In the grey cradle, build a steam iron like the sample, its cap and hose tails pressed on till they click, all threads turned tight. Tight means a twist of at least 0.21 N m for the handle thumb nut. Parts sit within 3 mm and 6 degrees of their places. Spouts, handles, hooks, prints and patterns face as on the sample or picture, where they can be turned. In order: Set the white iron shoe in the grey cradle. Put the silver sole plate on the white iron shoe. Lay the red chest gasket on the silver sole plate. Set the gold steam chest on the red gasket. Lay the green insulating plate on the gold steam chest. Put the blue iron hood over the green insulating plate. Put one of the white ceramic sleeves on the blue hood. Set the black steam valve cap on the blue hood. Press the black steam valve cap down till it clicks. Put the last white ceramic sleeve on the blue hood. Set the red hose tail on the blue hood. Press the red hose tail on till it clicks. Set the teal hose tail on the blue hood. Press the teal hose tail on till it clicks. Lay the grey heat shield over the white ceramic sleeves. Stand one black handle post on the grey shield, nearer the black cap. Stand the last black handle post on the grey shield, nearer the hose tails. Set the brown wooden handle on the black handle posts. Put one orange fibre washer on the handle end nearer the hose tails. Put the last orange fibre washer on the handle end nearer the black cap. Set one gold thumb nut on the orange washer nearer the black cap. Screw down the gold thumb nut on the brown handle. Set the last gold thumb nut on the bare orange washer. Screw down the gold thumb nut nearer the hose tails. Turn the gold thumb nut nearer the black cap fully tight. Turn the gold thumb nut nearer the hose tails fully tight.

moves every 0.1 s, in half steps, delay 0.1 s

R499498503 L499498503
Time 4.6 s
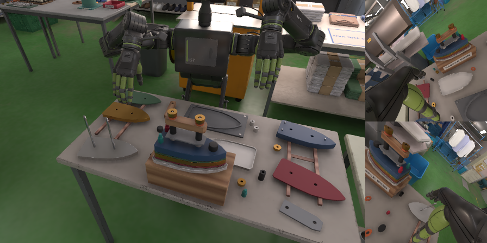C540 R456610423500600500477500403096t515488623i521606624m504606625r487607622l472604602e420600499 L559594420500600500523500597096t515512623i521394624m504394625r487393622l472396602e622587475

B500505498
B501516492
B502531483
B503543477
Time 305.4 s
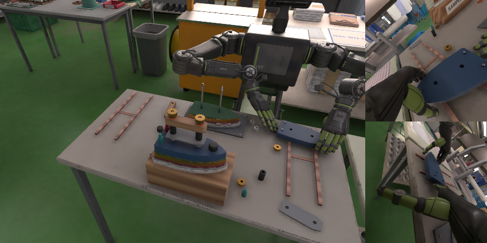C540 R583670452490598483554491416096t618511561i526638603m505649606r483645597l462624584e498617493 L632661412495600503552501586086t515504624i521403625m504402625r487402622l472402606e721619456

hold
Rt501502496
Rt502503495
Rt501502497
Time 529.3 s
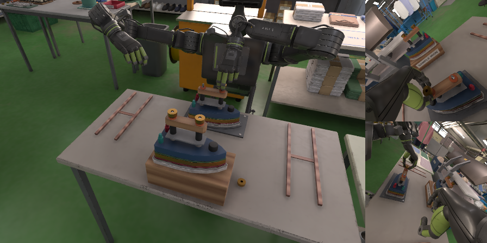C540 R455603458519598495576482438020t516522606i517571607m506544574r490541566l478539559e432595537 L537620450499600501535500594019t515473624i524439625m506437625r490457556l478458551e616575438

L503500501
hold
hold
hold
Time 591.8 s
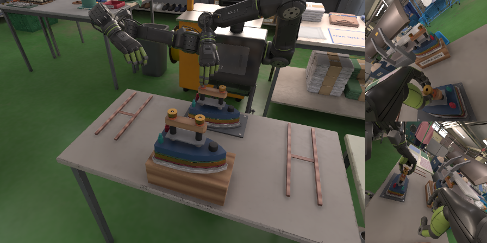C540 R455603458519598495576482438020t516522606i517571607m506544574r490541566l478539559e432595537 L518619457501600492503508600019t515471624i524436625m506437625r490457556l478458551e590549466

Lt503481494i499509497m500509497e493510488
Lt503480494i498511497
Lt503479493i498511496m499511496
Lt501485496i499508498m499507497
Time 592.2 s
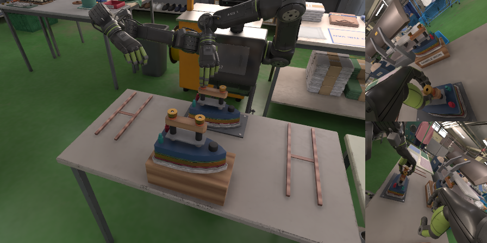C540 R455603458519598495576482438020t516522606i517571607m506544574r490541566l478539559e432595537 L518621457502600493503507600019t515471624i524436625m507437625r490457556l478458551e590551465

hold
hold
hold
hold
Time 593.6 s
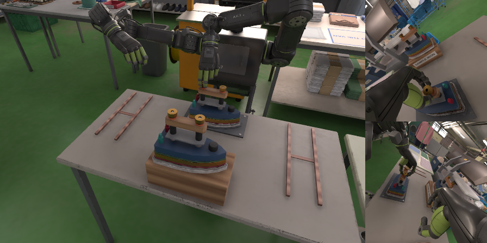C540 R455603458519598495576482438020t516522606i517571607m506544574r490541566l478539559e432595537 L518621457500600500524499597019t515471624i524437625m506437625r490457556l478458551e595553459

L501500502500608500500t503478493i498511496m500510496e579556433
L501500502502606499500t503480494i498510497m500508497
L499500503502604499500t502478493i498511496m500509496
L499500503500600500500t502480494i499510497m500508497
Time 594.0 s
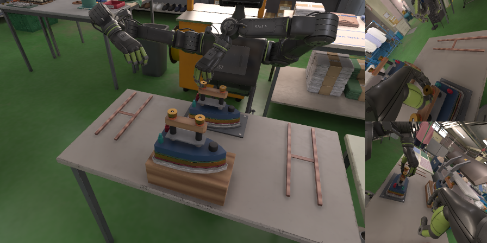C540 R455603457519598495576482438020t516522606i517571607m506544574r490541566l478539559e432595537 L518621456501600501586499551019t515471624i523437625m506438625r490457556l478458551e612565444

L499500503500598500500t502478493i499511497
L499500503502598499500
L499500503502598499500
L499500503502602499500
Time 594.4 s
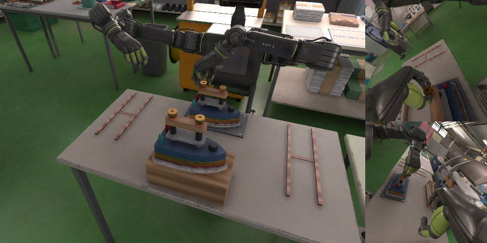C540 R455603458519598495576482438020t516522606i517571607m506544574r490541566l478539559e432595537 L518621456501600500598499481019t515472625i524437625m506438625r490457556l478458551e615583434

L499500503502606499500
L499500503502608499500
L499500503502608499500e407530508
L499500503502610499500
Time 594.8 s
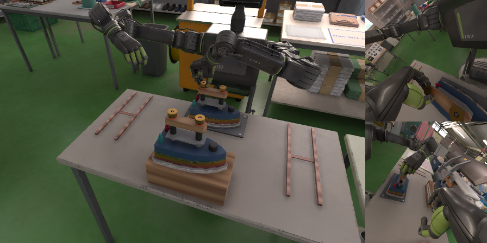C540 R455603458519598495576482438020t516522606i517571607m506544574r490541566l478539559e432595537 L518621456500600501557501418018t517472625i524437626m506439625r490457556l478458551e602597430

L499500503499610498500t498477492i498511496e395496531
L499500503499600498500e413478537
L500500504499584498500e432462538
L500498504501572497500t497480493i498513495e450446541
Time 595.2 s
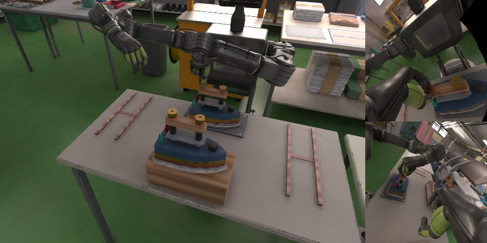C540 R455604458519598495576482438020t516522606i517571607m506544574r490541566l478539559e432595537 L518621456500600501486501401018t517470624i524435626m506439625r490457556l478458551e582597435

L502498503501558497500e462430543
L501498502499532498500
L501498502497512499500e490480515
hold
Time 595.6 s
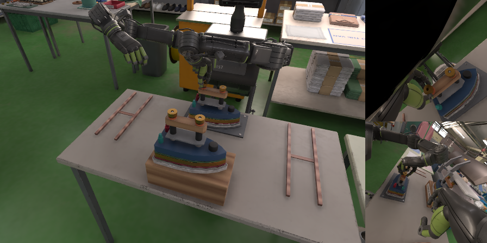C540 R455603458519598495576482438020t516522606i517571607m506544574r490541566l478539559e432595537 L518622456500600501454501411018t516470624i524435625m506438625r490457556l478458551e575587442

hold
L502498503t499487496i499509498m500505498
L502498503499492498500t500497500i500502500m500501500
L502498503499456498500t500501500i500498500m500499500
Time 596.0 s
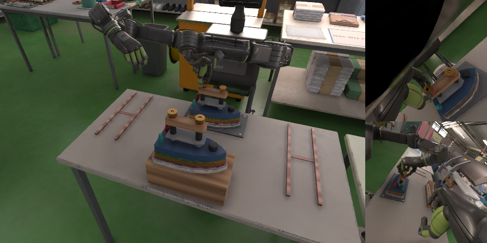C540 R455603458519598495576482438020t516522606i517571607m506544574r490541566l478539559e432595537 L518622456500600501454501411018t516470624i524435625m506438625r490457556l478458551e575586442

L503498505497418499500t500503500i500496500m500497500e567486472
L506498503497398499500t500505500i499494500m500493500r500501501l500500501e590494464
L506496503500394500500t501505500i499495500m500493500r500502503l500501504e594512463
L505496501500394500500t501504500i500499500r500503505l500501503
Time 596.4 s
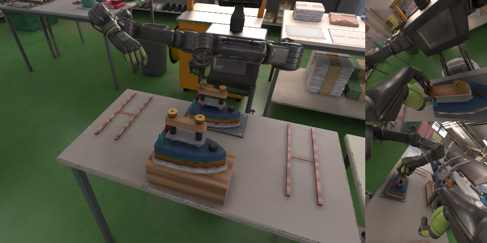C540 R455603458519598495576482438020t516522606i517571607m506544574r490541566l478539559e432595537 L518622456500600500512500401029t515475625i524430625m506433625r490457556l478458551e588585437

L504496502500396500500t500501500r500501506l501502505
L502496503498396501500i500501500l501500503e588454509
L502498503498394501500r500500502l500500503
L502498503500394500500r500500502l500500502e562412547
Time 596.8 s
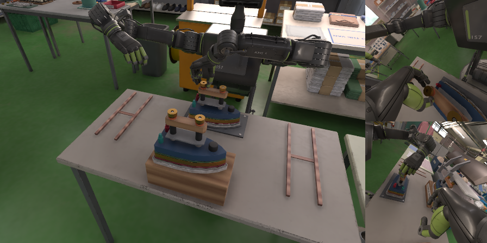C540 R455603458519598495576482438020t516522606i517571607m506544574r490541566l478539559e432595537 L518621456501600500579500438032t515477625i524430625m506430625r490459563l478460557e608581435

L504498502500396500500r500500502
L502496503498398501500r500500502e516378599
L502498503498400501500r500500502l501500501
L502498503498400501500e459378651
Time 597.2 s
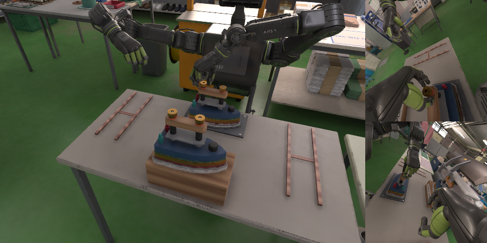C540 R455604458519598495576482438020t516522606i517571607m506544574r490541566l478539559e432595537 L518621457501600500600499510032t515477625i524430625m506430625r490459565l478460558e617560449

L503496501499398503500
L503496498498396501500l500501501e433442627
L503498498500396500500e432480570
L501498497500394500500m501500500e430502523
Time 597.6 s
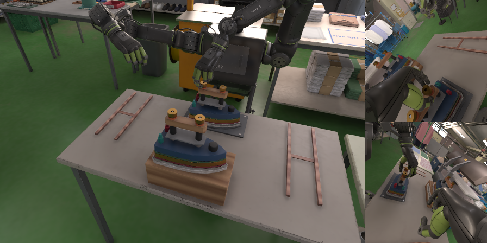C540 R455604458520598495576482438020t516522606i517571607m506544574r490541566l478539559e432595537 L518621457501600500566499575032t515477625i524430625m506430625r490459566l479461559e606540479

L501498497498394501500e424516493
L501500497498396501500e419530473
L500498500500396500500e416544456
L501498502500396500500e418556446
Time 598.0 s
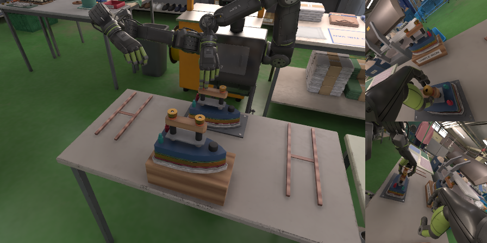C540 R455603458519598495576482438020t516522606i517571607m506544574r490541566l478539559e432595537 L518622456500600500494500600032t515477625i524430625m507430625r490459566l478461560e591542480

L501500502500396500500e421568440
L501500502500396500500e426578437
L503500501502398499500e436586438
L504500500502430499500e459562457
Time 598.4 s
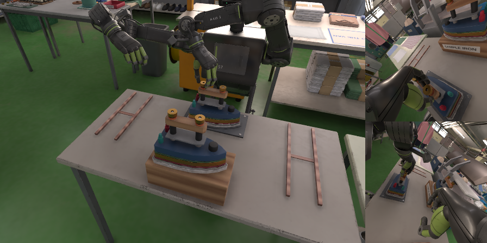C540 R455603458519598495576482438020t516522606i517571607m506544574r490541566l478539559e432595537 L518621457500600499426500567032t515477625i524430625m507430625r490459566l478461560e575555468

L504502500502470499500
L504500502
hold
L501498502t500496500i500504500m500503500
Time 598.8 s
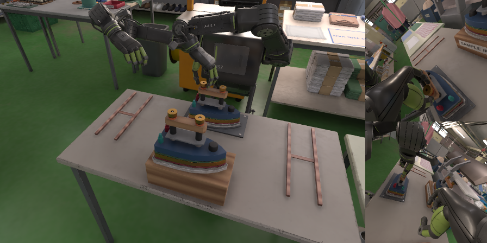C540 R455603458519598495576482438020t516522606i517571607m506544574r490541566l478539559e432595537 L518622457501600500413501549032t515477625i524430625m507430625r490459566l478461560e570563462

Lt500494500i500505500m500505500
Li500505500
L503498501500502500500t500495500i500505500m500505500
Lt500495500i500500499m499500500
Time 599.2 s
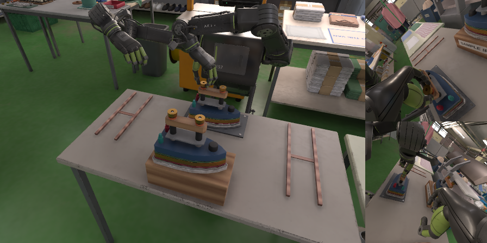C540 R455603458519598495576482438020t516522606i517571607m506544574r490541566l478539559e432595537 L518622457501600500413500549023t515472625i524434626m507433625r490459566l478461560e570563462

Lt500494498i500503499m499502499l500500499
L503498501500504500500t501488496i499506498m499505498r500500497l501500498
L503500501500536500500t501482494i498510498m500509497l501500497
L503498501501576502500r500500497
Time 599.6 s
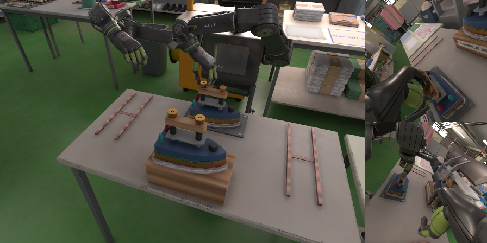C540 R455604458520598495576482438020t516522606i517571607m506544574r490541566l478539559e432595537 L518622457501600500415501553020t515470624i524435625m506435625r490459565l479461558e570563462

L503498501501598502500i499510497m500508497r500500497l501499497
L503498501501604502500m500508497r500500497e562486471
L503498501500604500500r500500497l501500498
L503498501500604500500r500500497l500500498
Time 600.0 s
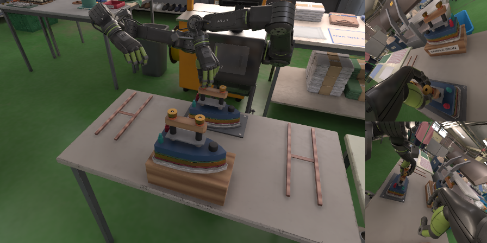C540 R455603458519598495576482438020t516522606i517571607m506544574r490541566l478539559e432595537 L518622457500600500472500596019t515470624i524436625m506436625r490460561l479460555e581560457

L502498499500602500500
L500498500500604500500i498508498r500499497l500500498e581532448
L501498502502604499500
L500498500502604499500t501482494l500499498
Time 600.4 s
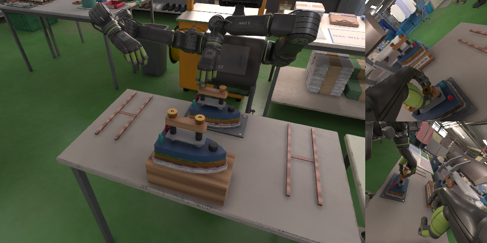C540 R455603458519598495576482438020t516522606i517571607m506544574r490541566l478539559e432595537 L518622457501600500547500588019t515470624i524436625m506436625r490459558l479460553e598564447

L500498500503604501500e570568450
L500498500503604501500r499499499
L499498503500602500500
L498498501500602500500r500499499l500499500e504592463
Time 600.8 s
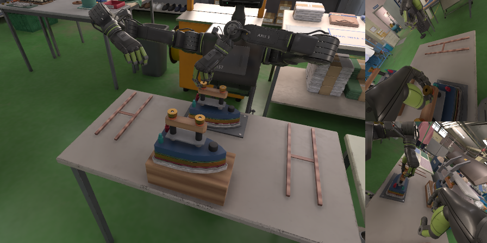C540 R455603458519598495576482438020t516522606i517571607m506544574r490541566l478539559e432595537 L518621457501600500595499530019t515471624i524437625m505436625r490458557l479459551e612578436

L498498501502602499500e481596467
L498498501502602499500
L498498501502604499500
L499498503503606498500t498481494m501505498r499499500
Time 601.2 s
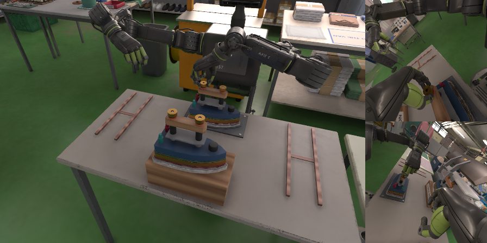C540 R455603457519598495576482438020t516522606i517571607m506544574r490541566l478539559e432595537 L518621456500600499590500457019t517471624i524437625m506437624r490458556l478459551e610597429

L499498503503608498500e414520508
L499498503502608499500
L499498503502606499500e406486525
L499498503501606497500e414462534
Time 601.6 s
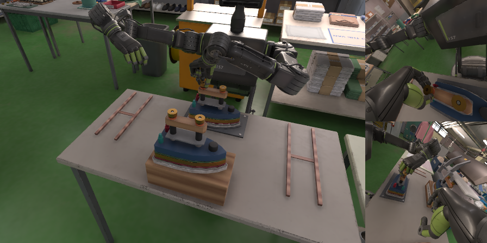C540 R455603458519598495576482438020t516522606i517571607m506544574r490541566l478539559e432596537 L518622456499600500533500406019t518471624i524436625m506437624r489457556l478458551e594603430

L500498504501594497500e427448538
L500498504501578497500e443450538
L500498504501570497500t496482494i498509497e451438543
L500498504501552497500e463438540
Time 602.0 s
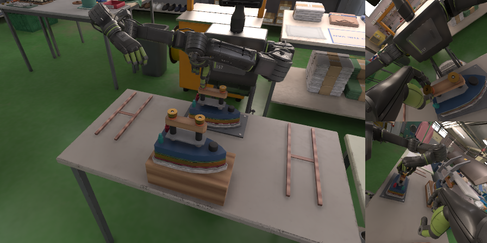C540 R455604458519598495576482438020t516522606i517571607m506544574r490541566l478539559e432595537 L518622456500600501470501405019t518470624i524435625m507436625r489457556l478458551e580594437

L500498504501526497500
hold
L500498504500502500500
hold
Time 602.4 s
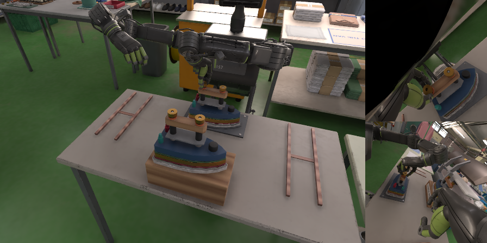C540 R455603457519598495576482438020t516522606i517571607m506544574r490541566l478539559e432595537 L518622456500600501454501411019t516470624i524435625m507436625r489457556l478458551e576587442

hold
Lt498491498i499505499m500503499
L500496504499492498500t501500500i500500501m500501500
L501496506499456498500t500502500i500498500m500498500e532490488
L501498506499416498500t500504500i500496500m500496500
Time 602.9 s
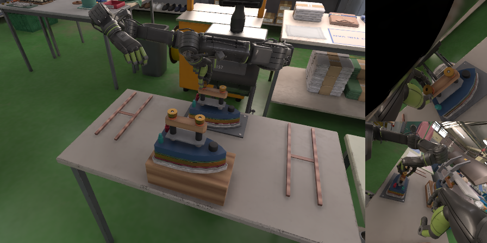C540 R455603458519598495576482438020t516522606i517571607m506544574r490541566l478539559e432595537 L518622456500600501455500411021t516471624i524434626m507435625r489457556l478458551e576587442

L505498504500398500500t499503500i500496499m500495500
L506496503500396500500i500497500e593512464
L504496502500394500500
L502496503501394502500t500501500r500501502l500501501
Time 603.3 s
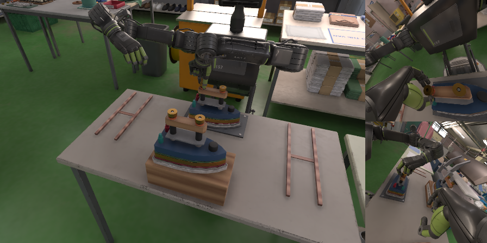C540 R455603458519598495576482438020t516522606i517571607m506544574r490541566l478539559e432595537 L518622456501600500522500402029t516475624i524430625m507431625r489457556l478458551e593586435

L502496503501396502500e590456508
L502496503500396500500l500500501
L502498503498396501500r500500502l501500502e561414545
L502498503498394501500t500501500r500501504l501502503
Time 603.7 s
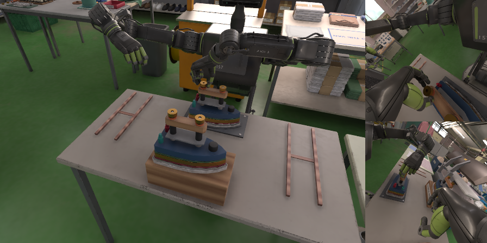C540 R455603458519598495576482438020t516522606i517571607m506544574r490541566l478539559e432595538 L518621456501600500584499446030t515476624i524430626m507430625r490458558l478459552e612578436

L502496503501396502500e517380597
L501496502501400502500m500499500r500502503l501501503
L501498502498400501500r500501503e460380646
L503498501498398501500r500500502
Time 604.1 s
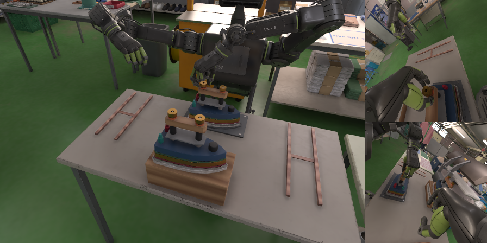C540 R455604458519598495576482438020t516522606i517571607m506544574r490541566l478539559e432596537 L518622457501600501598499519031t515477624i524430626m507430625r490459562l478461556e616554455

L503498498500396500500r500500502l500500502e432440621
L502498499500396500500r500500502e432480563
L501498497498396501500l500500502e429502518
L501498497498394501500e423518492
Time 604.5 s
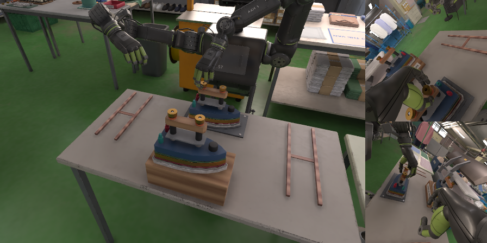C540 R455603458520598495576482438020t516522606i517571607m506544574r490541566l478539559e432595537 L518622457501600501558499581032t515477624i524430626m507430625r490460565l478461558e603540479

L500498500498394501500e418532471
L501498502500394500500e415546457
L500498500500396500500e416558447
L500500500500396500500e420570442
